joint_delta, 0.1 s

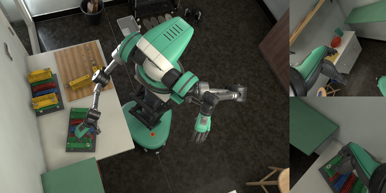R joints 49 13 -38 90 12 -91 61, 597 -67 221, 7 20 -98, 93 -36 0, 17, tips 15 24 124, 15 69 125, 6 43 74, -10 40 66, -21 39 60. L joints 93 129 -34 139 109 -98 44, 198 401 482, 1 0 -100, -87 -50 -1, 96, tips 15 12 123, 21 -106 124, 4 -106 125, -13 -107 122, -28 -104 102. Torso joints 333. Base. Camera 727 388 1766, -35 -22 -91, -65 75 7

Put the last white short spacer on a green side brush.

R485508519510520505489501t500500500i500500500m500500500r500500500l500500500 L500500500500500500501500 B500500500
